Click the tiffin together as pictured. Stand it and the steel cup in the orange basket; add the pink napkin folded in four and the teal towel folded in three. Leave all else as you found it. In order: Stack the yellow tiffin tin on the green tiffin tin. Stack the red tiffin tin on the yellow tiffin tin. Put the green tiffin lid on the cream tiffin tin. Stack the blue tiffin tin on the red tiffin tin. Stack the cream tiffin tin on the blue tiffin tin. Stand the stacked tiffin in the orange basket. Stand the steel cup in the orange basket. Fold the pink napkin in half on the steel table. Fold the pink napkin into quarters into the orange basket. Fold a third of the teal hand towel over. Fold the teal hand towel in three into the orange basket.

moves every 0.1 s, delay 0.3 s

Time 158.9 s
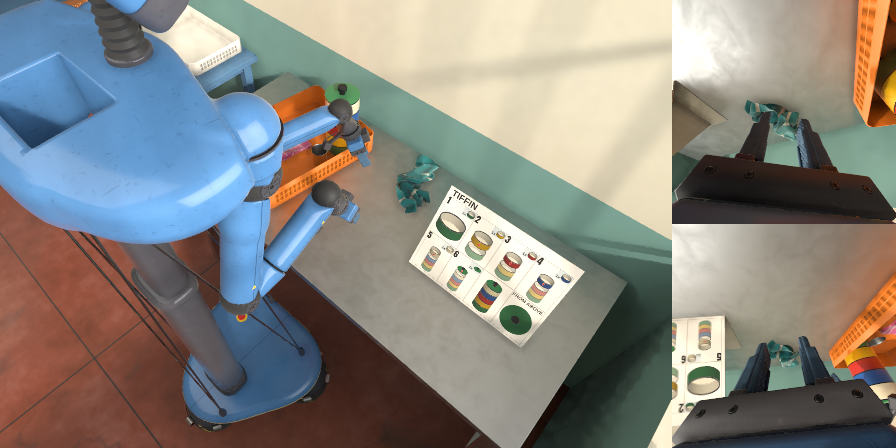C555 R514772446527588539418499558040e449746366 L529781510537593505488500599039e436735478

B503469499
B503477500
B502485500
hold
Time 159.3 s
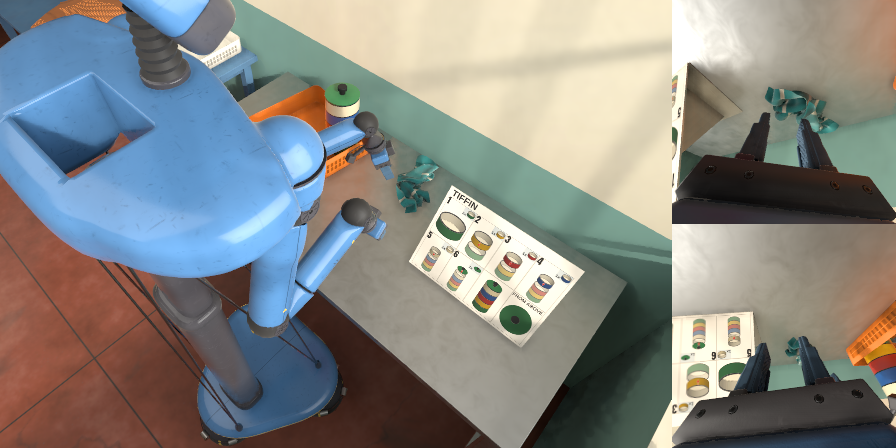C555 R530772433527588539418499558040e463746355 L546781497537593505489499599039e450735466

R498499502
hold
hold
hold
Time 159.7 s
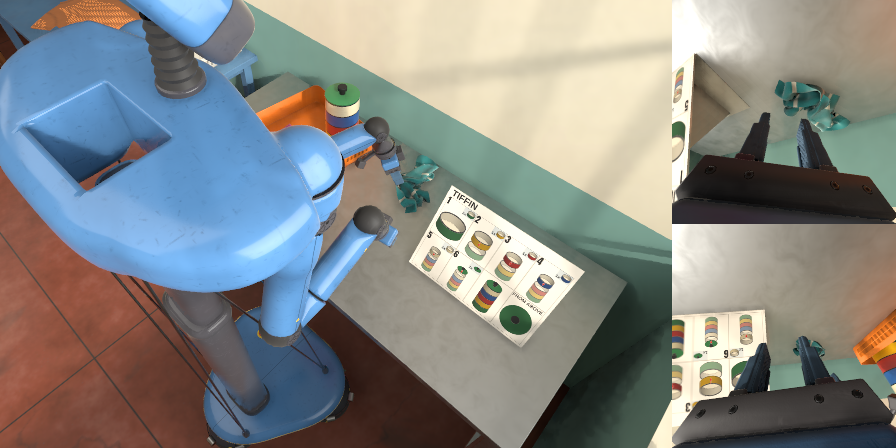C555 R535772430527588539418499558040e466746353 L550781494537593505489499599039e453735464

hold
R501501499
R500505500e500505500 L500505500e500505500
R499512501e500513500 L499513501e500513500
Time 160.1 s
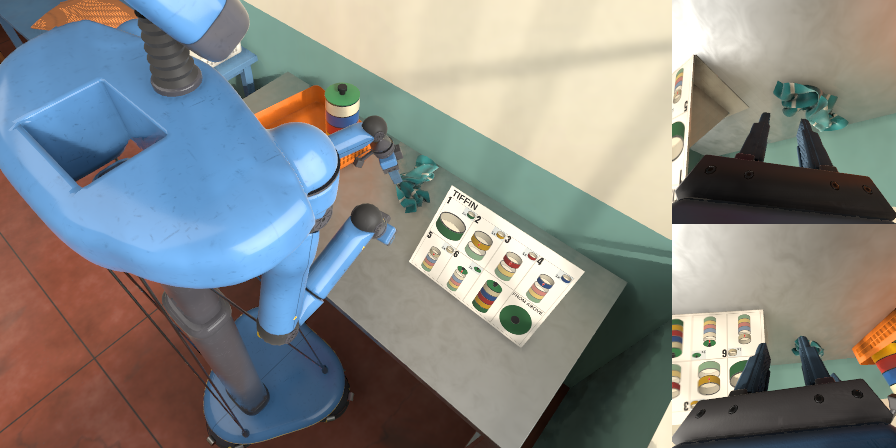C555 R534772431527588539418500558040e466746353 L549781495537593505489500599039e453735464

R499519501e500519500 L499520501e500519500
R500524500e499520499 L500524500e500521500
R500524499e499520499 L500524500e500521500
R500522499e499520499 L500522499e500521500
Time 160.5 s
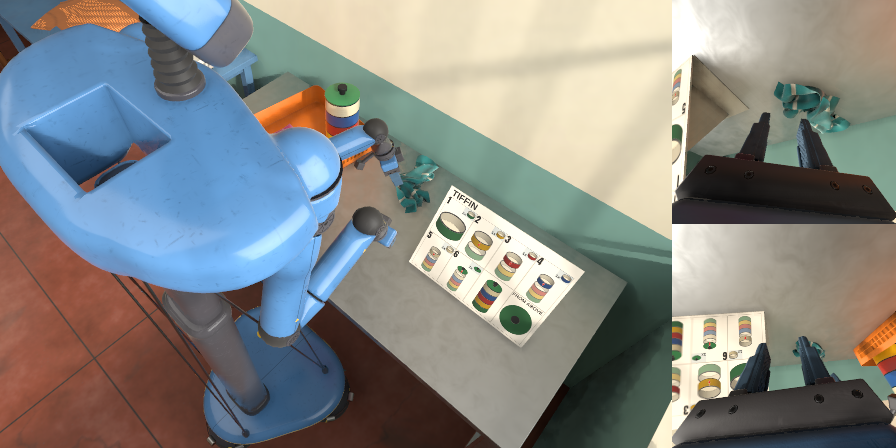C555 R534776431527588539418499558040e466751353 L549785495537593505489500599039e453740464

R500520500e500520500 L500519499e500520500
R500515500e502520502 L500514500e500519500
Re502515502 L500507501e501513500
L500501500
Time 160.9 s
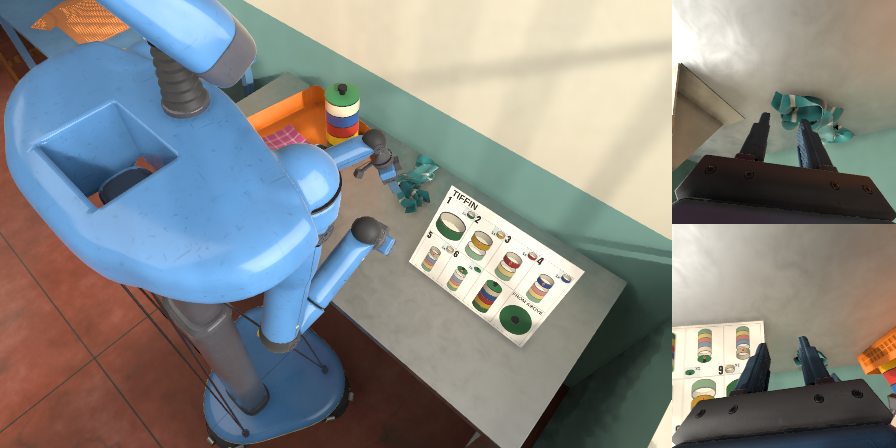C555 R534786431527588539418499558040e465758352 L549795495537593505489500599039e453747464

hold
hold
hold
L510513500500501496500
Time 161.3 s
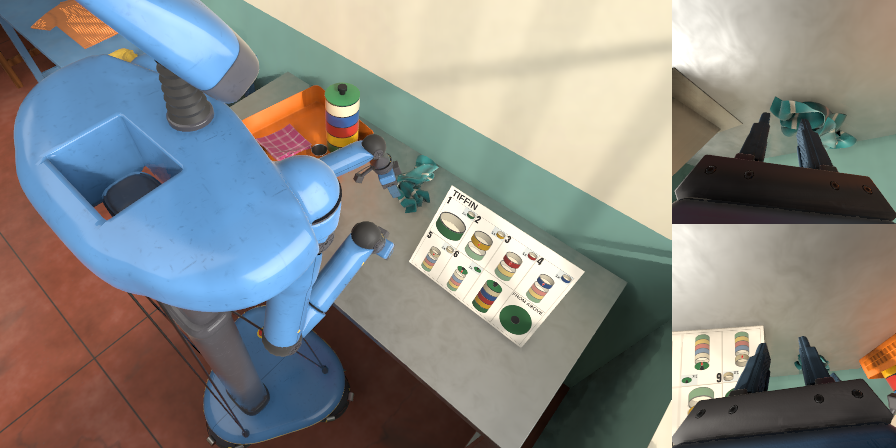C555 R534789431527588539418500558040e466764353 L549798495537593505489500599039e453753464

L521527501501502492500
L528535501501502490500
L530537501501502490500
L523534500500501493500
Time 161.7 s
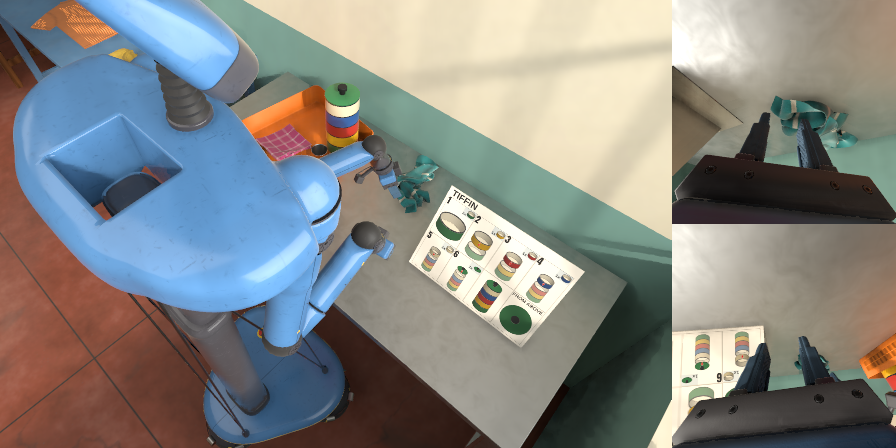C555 R534790430527588539418500558040e466764353 L552802495541591504490500599039e454752464

L516528500
L510521500
L506515500
L503508500
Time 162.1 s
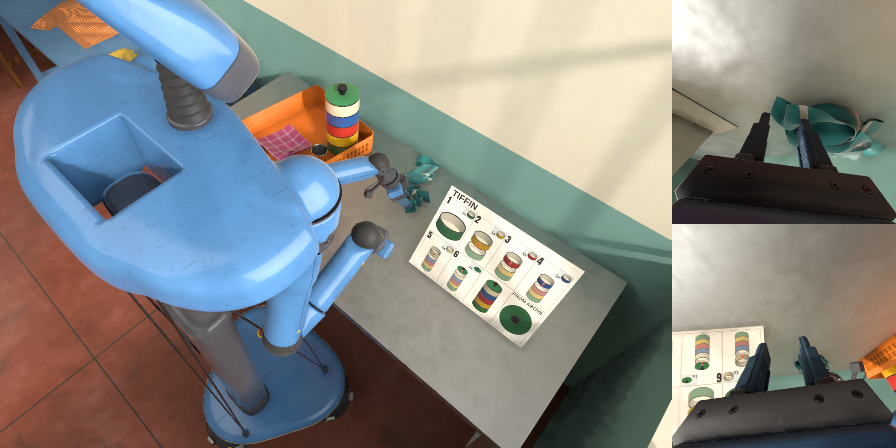C555 R534790431527588539418500558040e466764353 L563818495551586504492500600039e462746467

hold
hold
hold
hold
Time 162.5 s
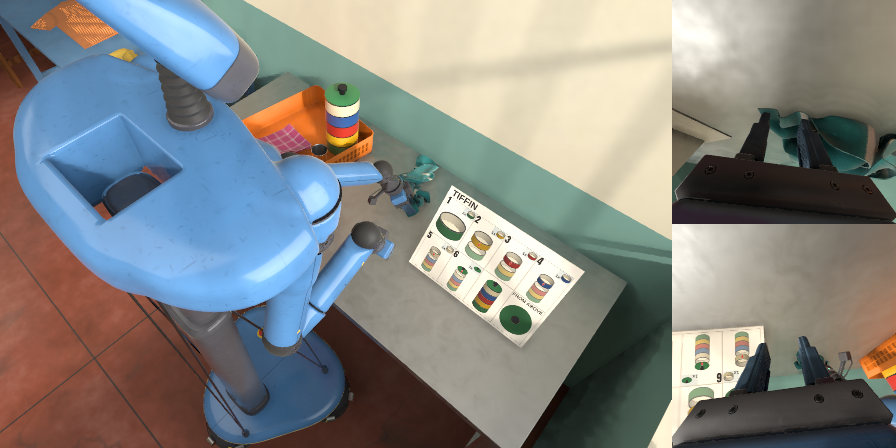C555 R534790431527588539418500558040e466764353 L566823495552586504492500600039e466742468

L500501500500500500497
L500501500500500500490
L500501500500500501490
L500502500500500501490
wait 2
L500502500500500500510
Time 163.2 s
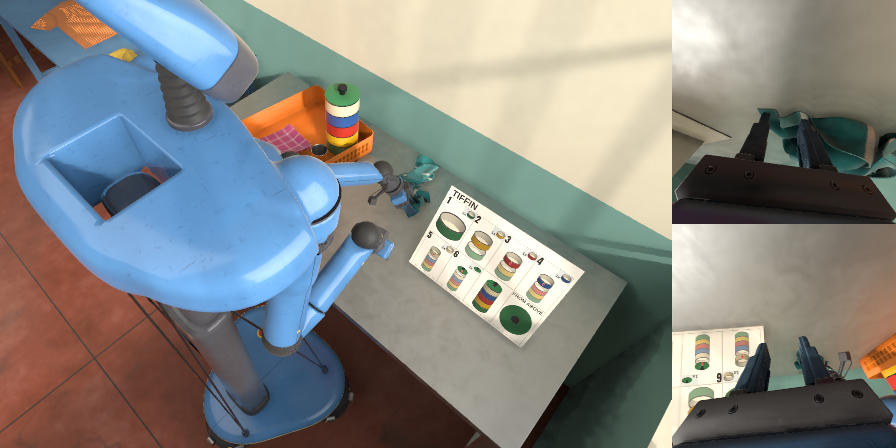C555 R534790430527588539418500558040e466764353 L566823495551586505492500600039e467741468

L500502500499500500509
hold
L499502500500500500500
hold
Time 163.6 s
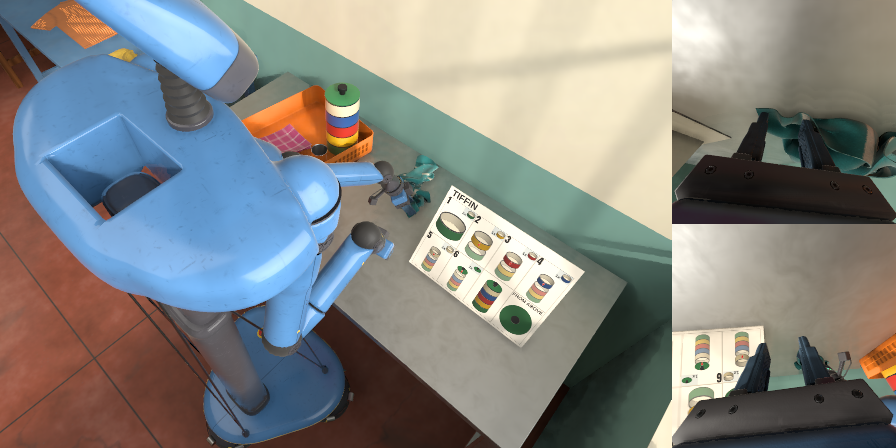C555 R534790430527588539418500558040e466764353 L566823495551586504492500600048e467741468

hold
hold
hold
hold
L499502500499500500494
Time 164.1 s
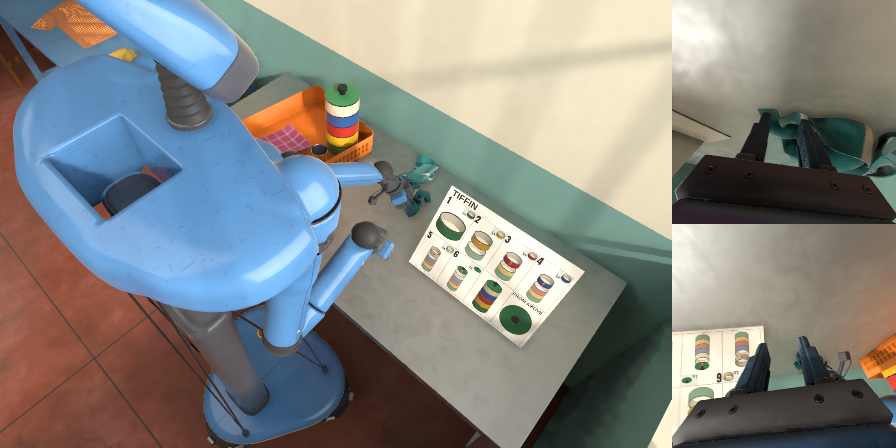C555 R534790431527588539418500558040e466764353 L566823495552586505492499600038e467741468

L498502500499500500490
L499502500500500501490
L500502499500500501490
L499502499500500500490
L499502500499500500490
L499502500499500501490
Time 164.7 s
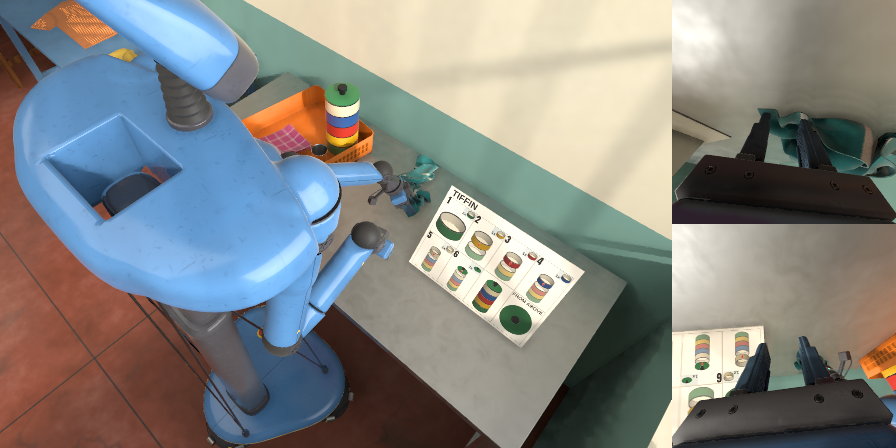C555 R534790430527588539418500558040e466764353 L566823495551586505492499600029e467741468

L499502500500500501491
L499502499500500500500
L499502499500500500495
L499502499499500500495
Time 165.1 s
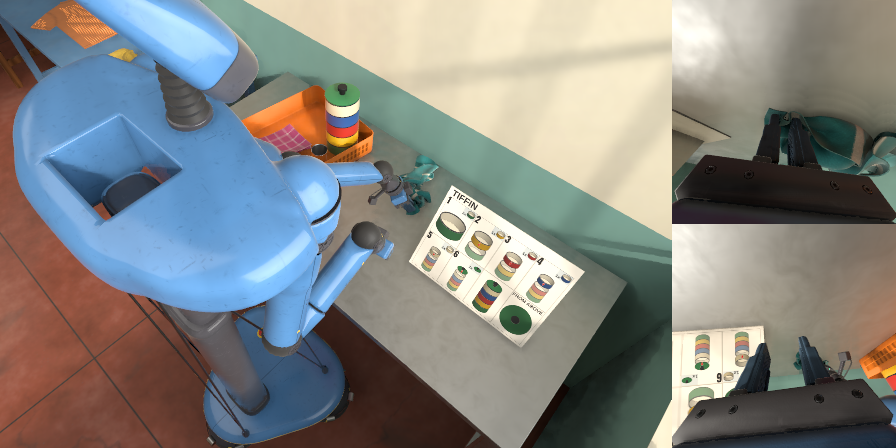C555 R534790431527588539418500558040e466764353 L566823495551586505492500600011e467741468

L500502500
hold
hold
hold
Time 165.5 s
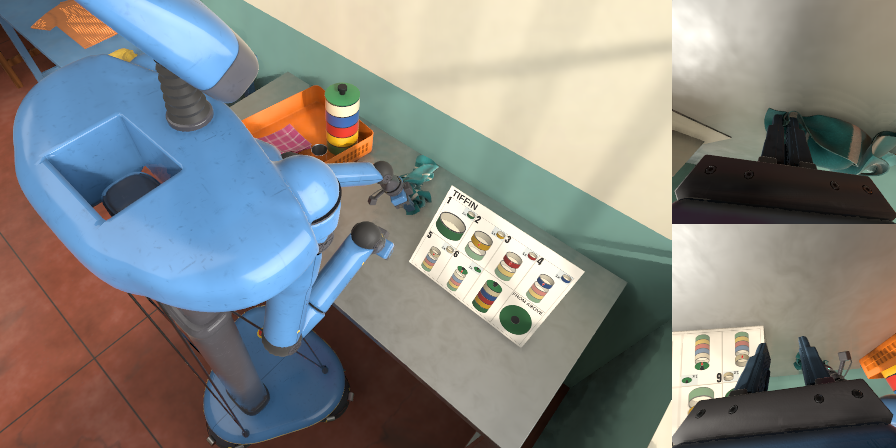C555 R534790431527588539418500558040e466764353 L566823495552585504492500600008e467741468

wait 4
R506502510 L499492500
R513503521499501500500 L498483500
R520504531499502501500 L494480503500502500500
R524505537499502501500 L487483505500505501500
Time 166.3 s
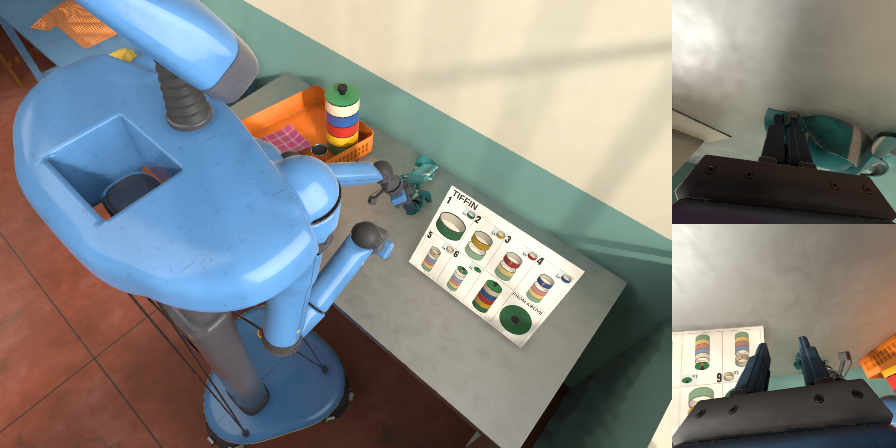C555 R535790432527588539418499558040e467764354 L566822495551586504492500600003e466743468

R525506540499502501500 L479487507500508501500
R524506540499502501500 L473491510500509500500
R525505540 L470493511500510500500
R525504540499502500500 L470494511500511501500
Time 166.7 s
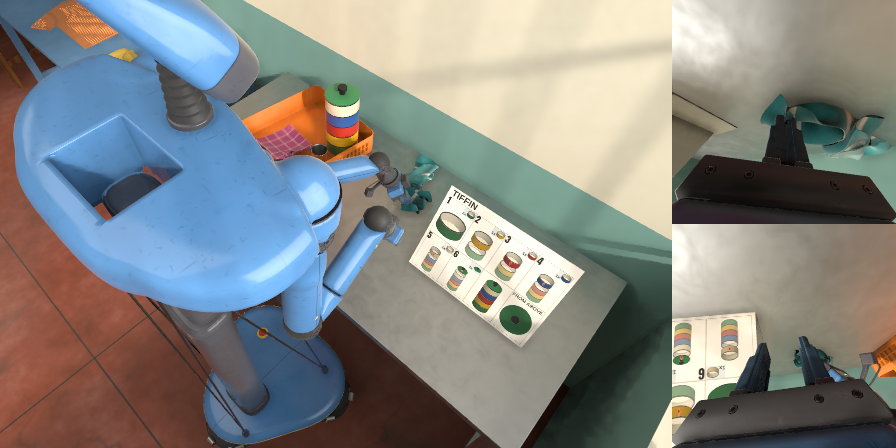C555 R544792445527589537420500560040e478767364 L562815497551586502497500600003e460747467

R525505540 L471494511500511501500
R525506540499502501500 L471494511500510501500
R526505539499502501500 L471494510500510501500
R525505539499502500500 L474494509500509500500
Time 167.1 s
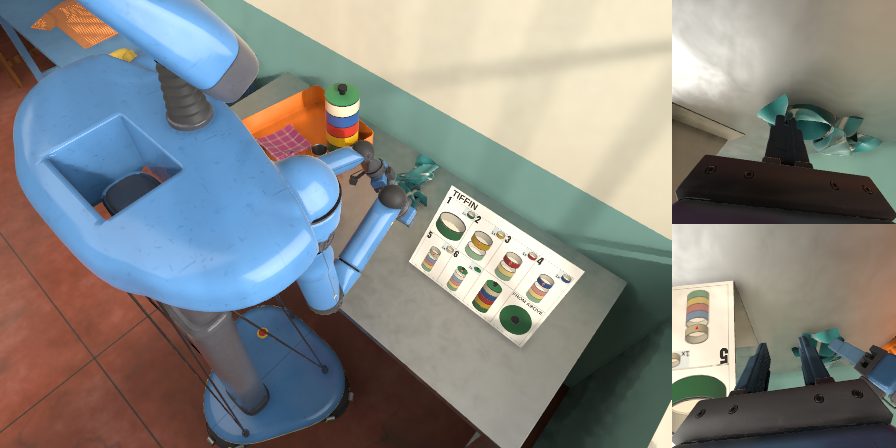C555 R555795464527590534422500562040e491767381 L549812501550586494513500599003e449754468

R525505539500502500500 L484497506500505500500
R524505538500502501500
R520504532
R515503523500501500500
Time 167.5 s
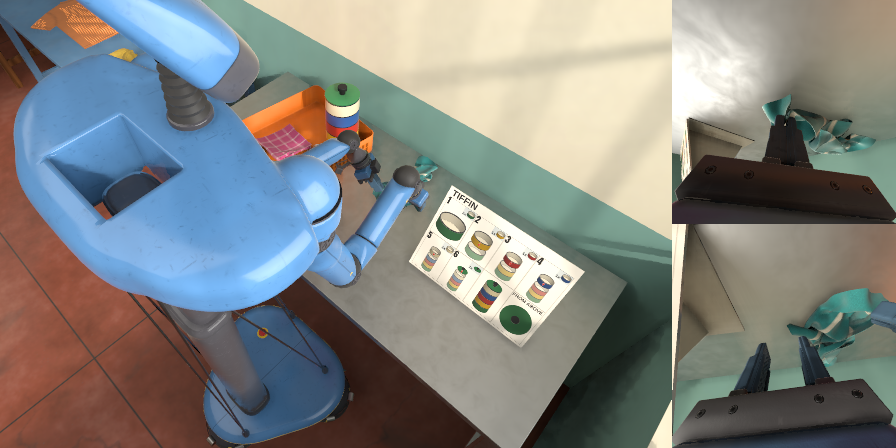C555 R568798484527591532424500565040e506760402 L536809506548587487526500596003e441758470

R508501512
R502500503
hold
R500499499500500500500
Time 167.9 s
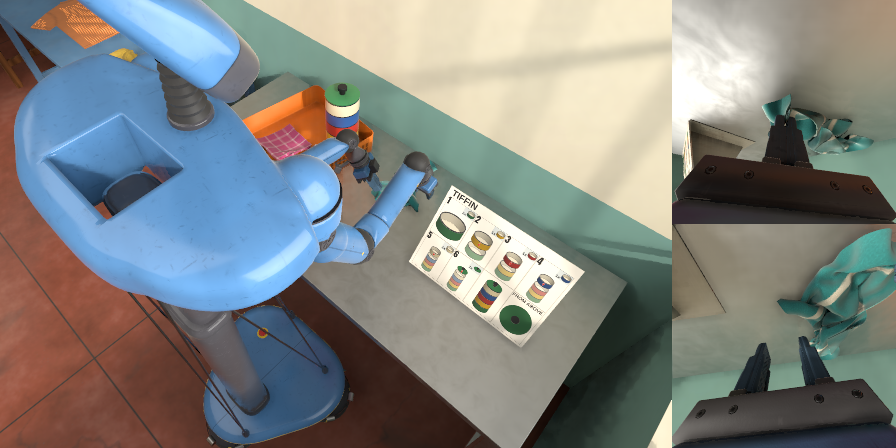C555 R574799494527591530425500566040e512755411 L537809506548587487526500596003e441758470

hold
hold
R490490494503498498503 L500483500
R480479488507496495509 L500465500
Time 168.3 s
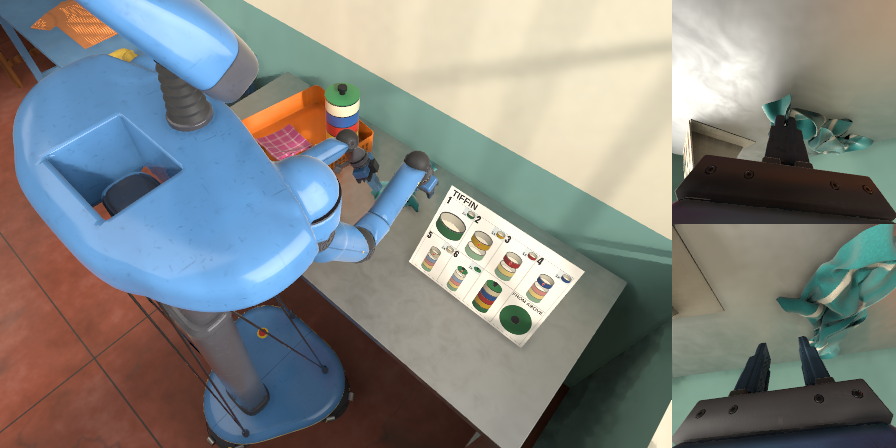C555 R574799494527591531425500566040e512754412 L536809506548587487526500596003e441758470

R472471483510495494500 L500453500502501500500
R467466481512494493508 L500448500504502499500
R466465480512494493500 L504447501506502498500
R467465480512494493500 L508448504508502498500
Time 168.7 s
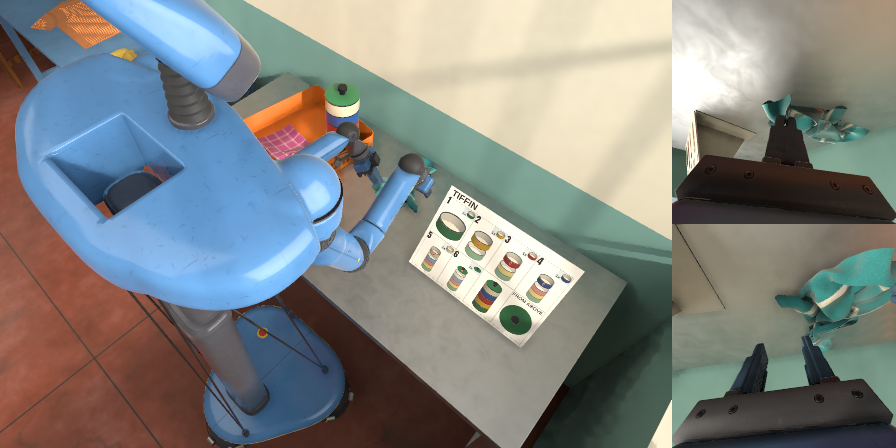C555 R567791490530586540422498562049e505760403 L537796506548587488527499596003e442757470

R468465481512494492500 L512448506509502498500
R467465481512494491500 L514448506509502498500
R467464481512495491500 L514449506508501499500
R467464480512495492500 L514449506508501499500
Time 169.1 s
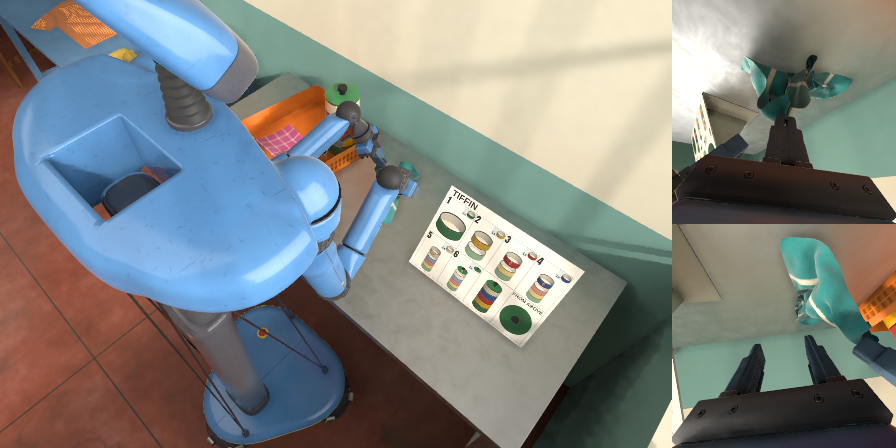C555 R552775481535574558416497555055e493766386 L540773508551586497529486595003e447754472

R470468482511495493500 L514448506508502498500
R476474486508496494500 L513448506509502498500
R487485493505498496500 L514448506509502498500
R496496498502499499500 L515449506508502498500
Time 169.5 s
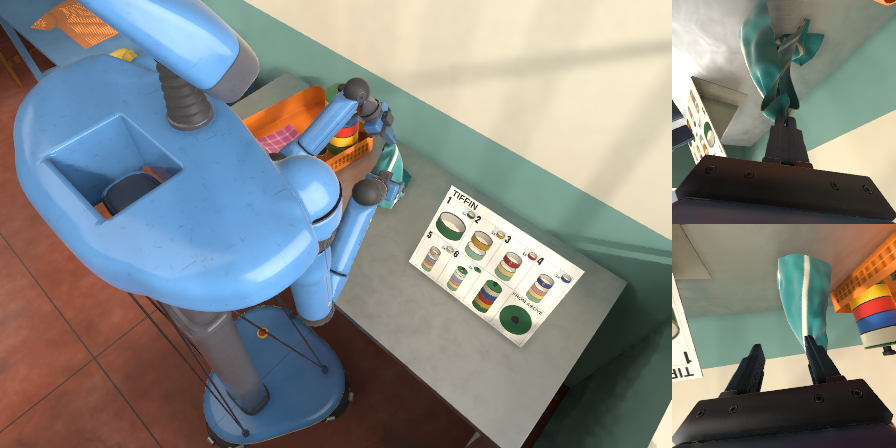C555 R540762474538559571413499549055e485768374 L545753510552585505531475592003e455748474

L515449507508502498500
L514448507509502498500
L513448506509502498500
L513449505508501498500
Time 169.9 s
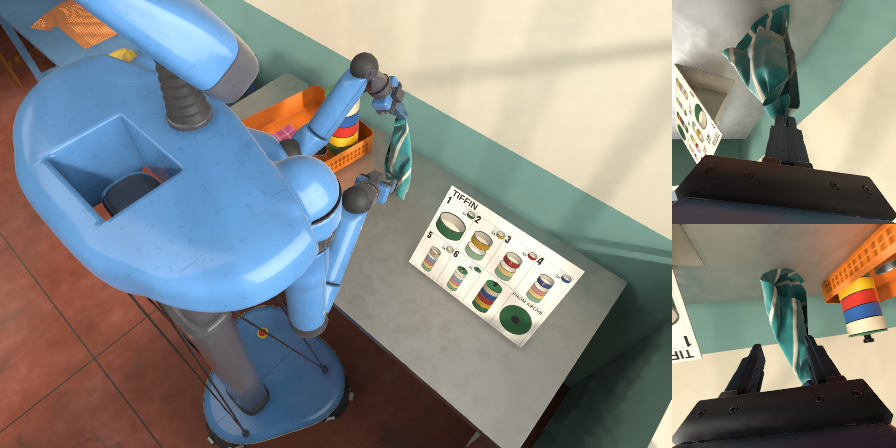C555 R535757471539553575411500546055e481767366 L552727513556582516533461586003e469735478

L511456504507501499500
L508467503506501499500
L505483502
hold
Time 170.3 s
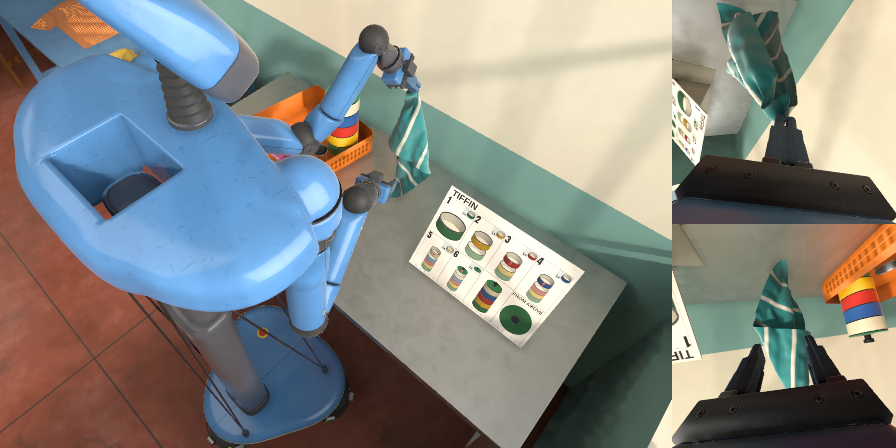C555 R535757471539553575411500546055e481767366 L558705516558578524534450580003e478721480

L500499501
hold
R500499500
L499500499
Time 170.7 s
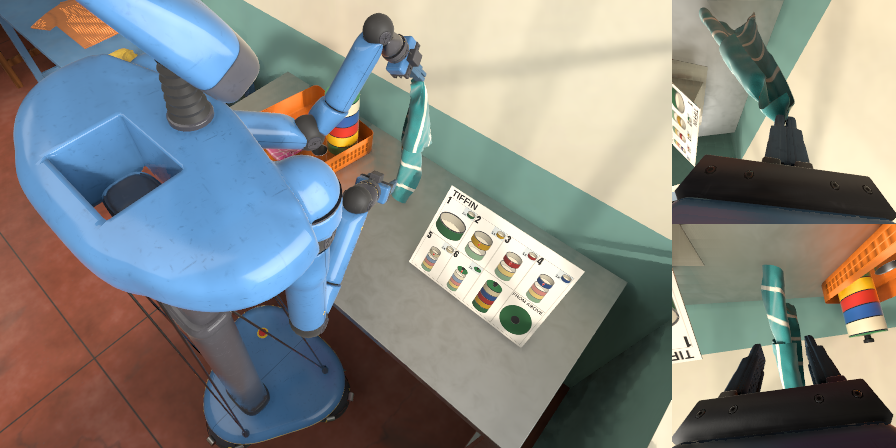C555 R535757471539553575411500546055e481768366 L559701516558577526534448578003e480718480

hold
hold
hold
hold
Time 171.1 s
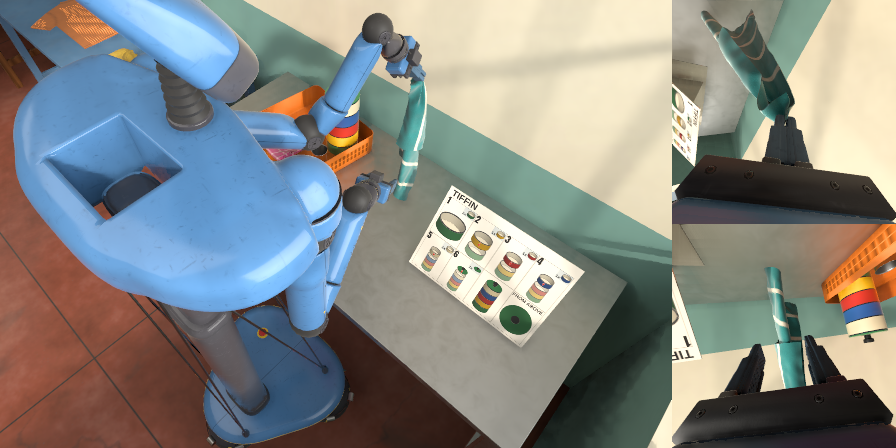C555 R535757471539553575411500546055e481768366 L559701516558577526534448578003e480718481

hold
hold
hold
hold
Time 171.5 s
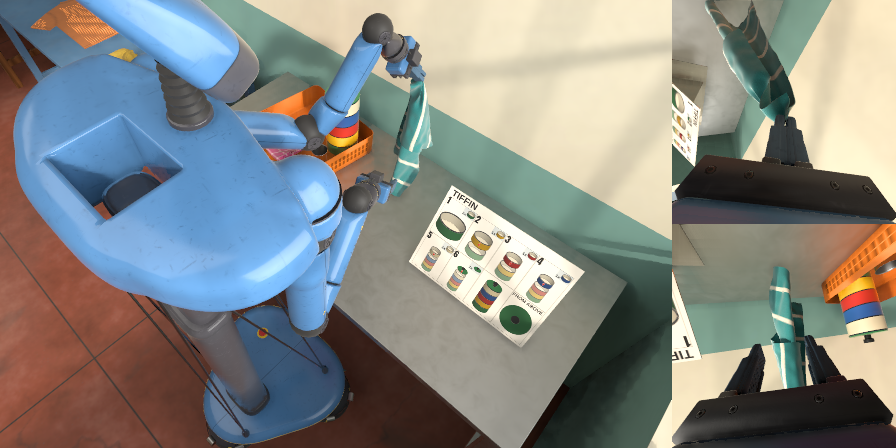C555 R535757471539553575411500546055e481768366 L559701516558577526534448578003e480718480

hold
hold
hold
hold
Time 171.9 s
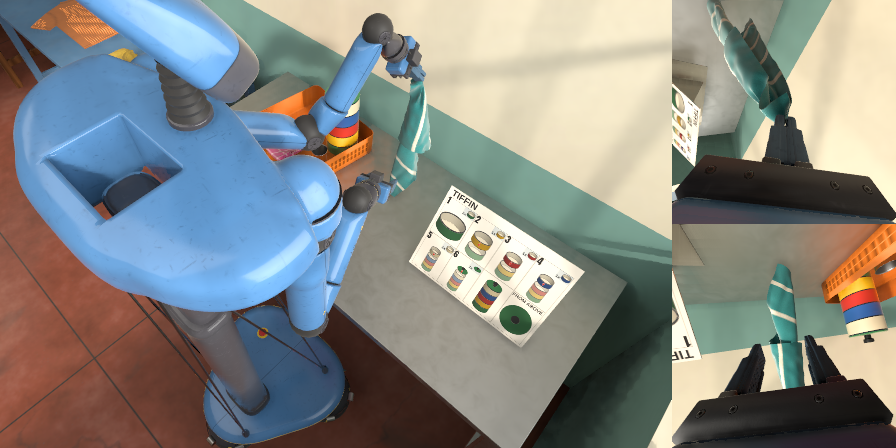C555 R535757471539553575411500546055e481768366 L559701516558577526534448578003e480718480

hold
hold
hold
hold
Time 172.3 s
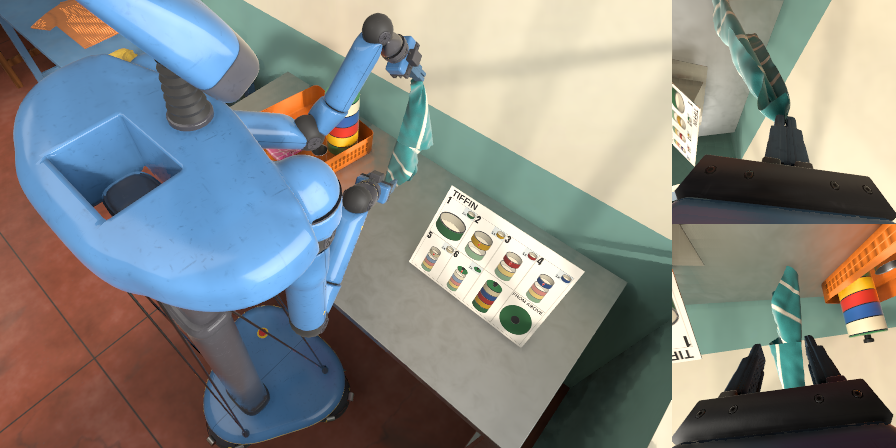C555 R535757471539553575411500546055e481768366 L559701516558577526534448578003e480718480

hold
hold
hold
hold
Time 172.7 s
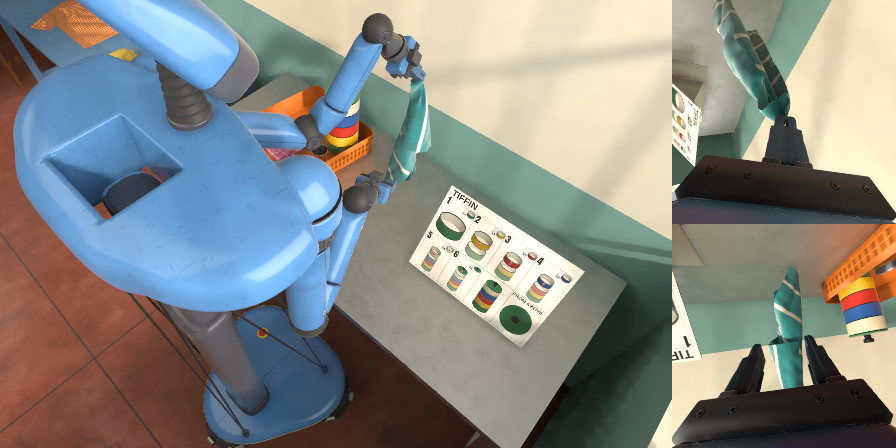C555 R535757471539553575411500546055e481768366 L559701516558577526534448578003e480718480

hold
hold
hold
hold
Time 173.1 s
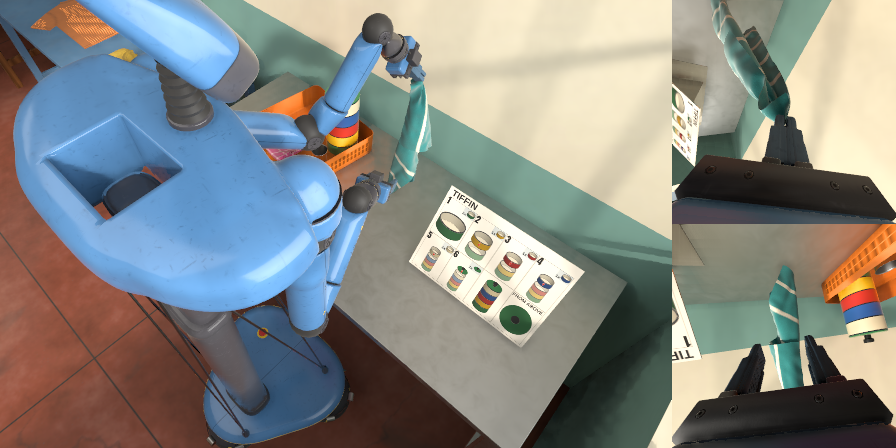C555 R535757471539553575411500546055e481768366 L559701516558577526534448578003e480718480

hold
hold
hold
hold
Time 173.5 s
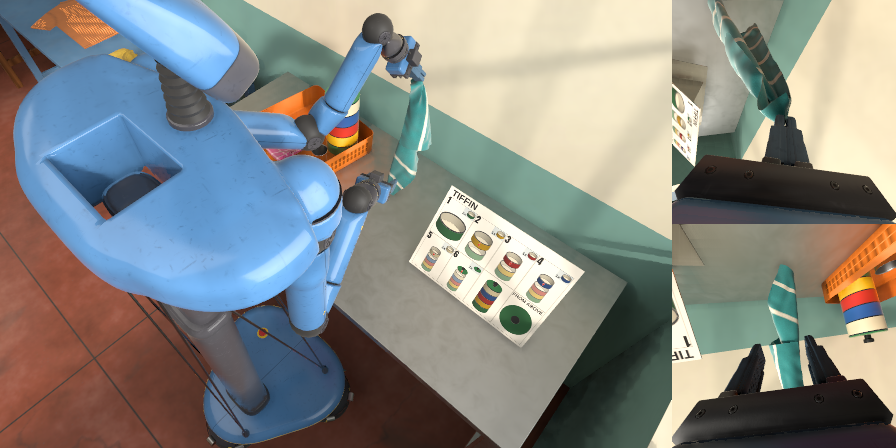C555 R535757471539553575411500546055e481768366 L559701516558577526534448578003e480718480

hold
hold
hold
hold
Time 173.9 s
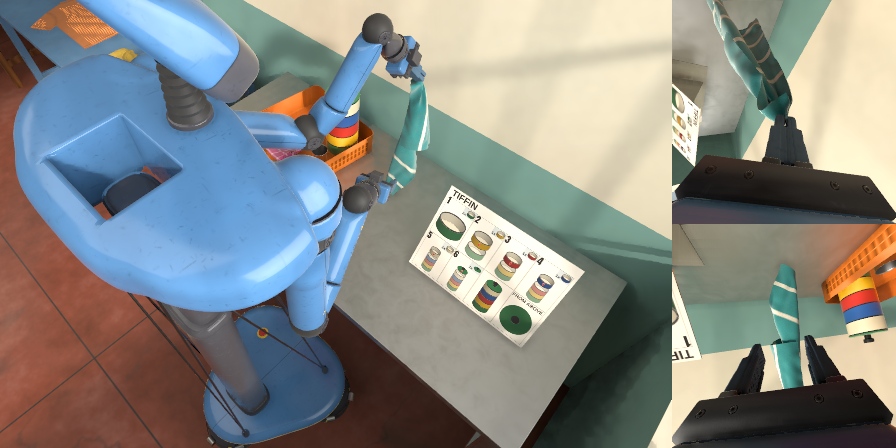C555 R535757471539553575411500546055e481768366 L559701516558577526534448578003e480718480

hold
hold
hold
hold
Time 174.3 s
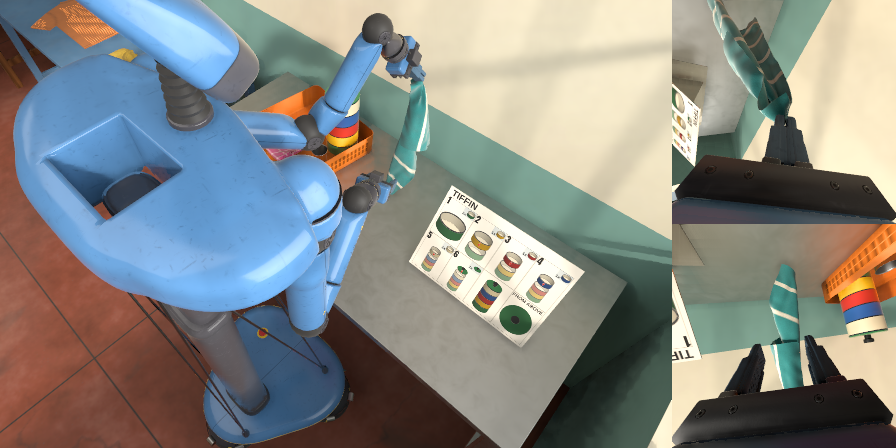C555 R535757471539553575411500546055e481768366 L559701516558577526534448578003e480718480

hold
hold
hold
hold
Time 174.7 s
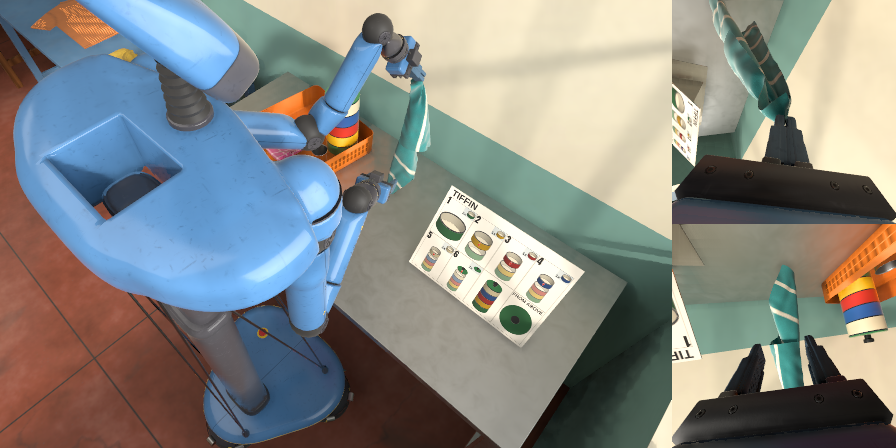C555 R535757471539553575411500546055e481768366 L559701516558577526534448578003e480718480

hold
hold
hold
hold
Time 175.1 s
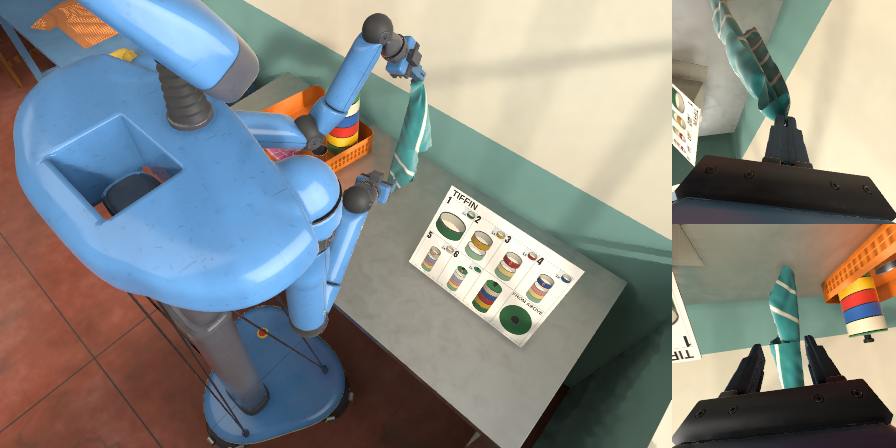C555 R535757471539553575411500546055e481768366 L559701516558577526534448578003e480718480

hold
hold
hold
hold
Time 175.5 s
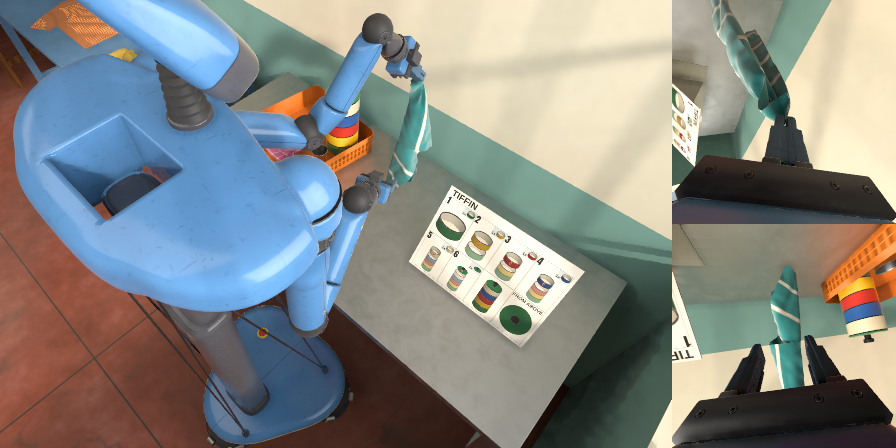C555 R535757471539553575411500546055e481768366 L559701516558577526534448578003e480718480

hold
hold
hold
hold
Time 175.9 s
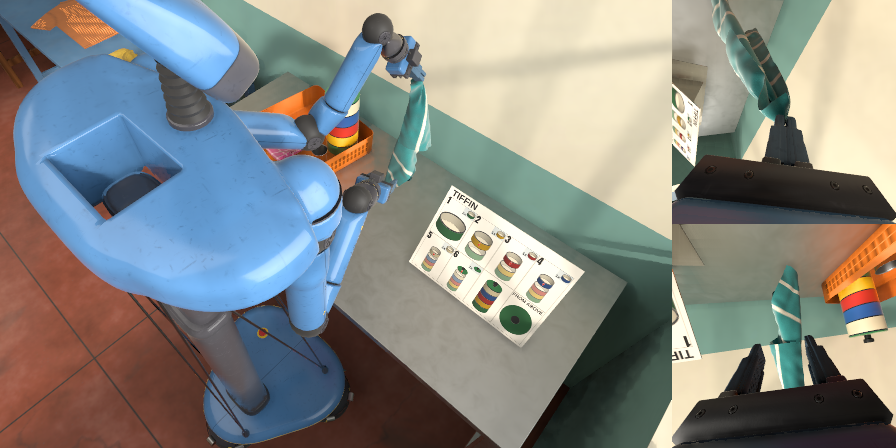C555 R535757471539553575411500546055e481768366 L559701516558577526534448578003e480718480

hold
hold
hold
hold
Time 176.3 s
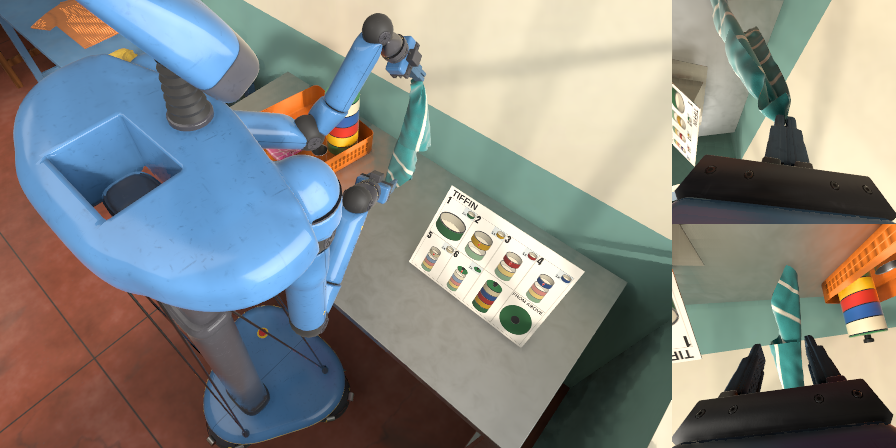C555 R535757471539553575411500546055e481768366 L559701516558577526534448578003e480718480

hold
hold
hold
hold
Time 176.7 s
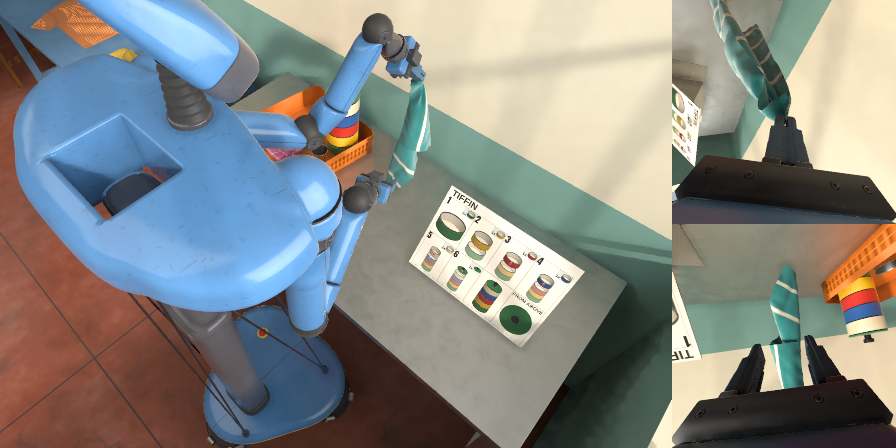C555 R535757471539553575411500546055e481768366 L559701516558577526534448578003e480718480

hold
hold
hold
hold
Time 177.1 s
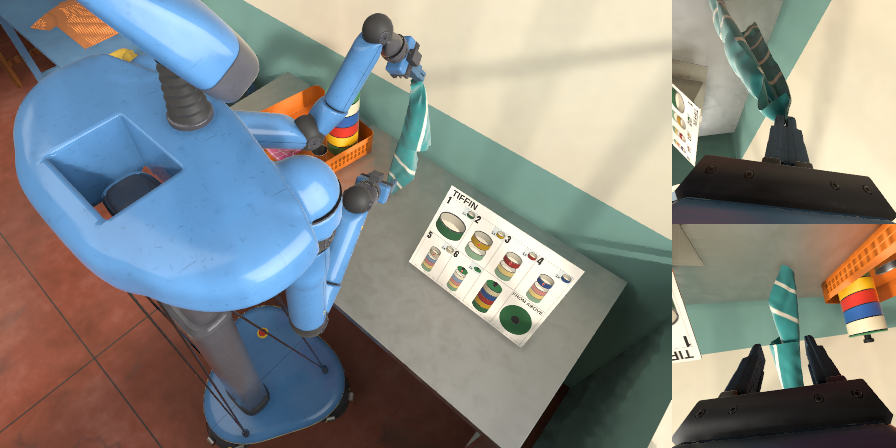C555 R535757471539553575411500546055e481768366 L559701516558577526534448578003e480718480

R495509493 L497512495499500499500
R491518485500501500500 L494525489497499499500
R487525478500502500500 L492532484496499499500
R484530473500502499500 L491532482496499498500
R483533471500502499500 L489531478496498498500
